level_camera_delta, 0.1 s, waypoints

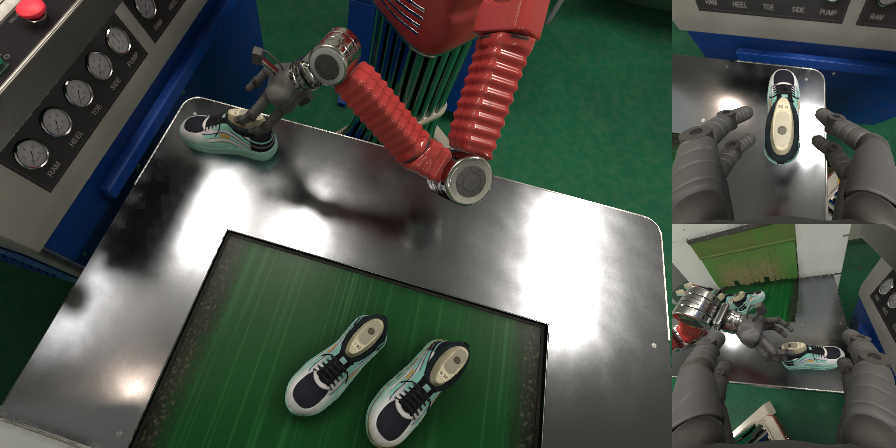R -153 432 666, -5 49 -87, -98 17 14, 126, tips 18 -74 147, 18 74 147, -18 74 147, -18 -74 147. L -150 609 528, -71 69 13, 18 0 98, 69, tips 18 42 146, 18 -43 146, -18 -43 147, -18 43 147. Camera 753, 4 92 40, 100 -4 0

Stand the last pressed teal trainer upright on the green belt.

R500500500 L475541509500500500495t500496500i500504500m500503500r500496500
